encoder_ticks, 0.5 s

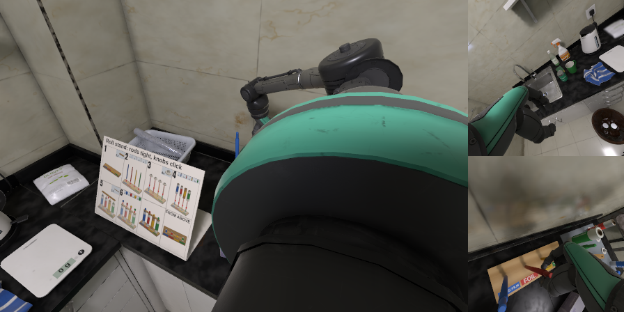R joints 3 95 -33 66 92 -73 122, 266 -719 1023, 28 19 -94, -77 -54 -34, 5, tips 12 33 124, 19 60 126, 6 45 62, -10 43 56, -22 42 51. L joints 39 88 -20 135 72 -83 53, 387 299 1253, -1 0 -100, -99 -14 1, 30, tips 15 -24 125, 24 -69 126, 6 -69 126, -10 -41 66, -21 -39 59. Torso joints 435. Base. Head -63 38. Camera 41 -78 1507, 35 -70 -62, -89 -45 0
2078,3132,1674,2803,3094,1217,3434,5,12,33,124,19,60,126,6,45,62,-10,43,56,-22,42,51,2489,3045,1819,3579,2870,1106,2654,30,15,-24,125,24,-69,126,6,-69,126,-10,-41,66,-21,-39,59,435,0,0,2048,1330,2483

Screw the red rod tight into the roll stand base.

2081,3147,1668,2809,3110,1214,3431,10,12,29,123,18,63,125,6,44,64,-11,43,56,-21,41,52,2489,3045,1819,3579,2870,1106,2654,30,15,-24,125,24,-69,126,6,-69,126,-10,-41,67,-22,-39,59,435,0,0,2048,1331,2483
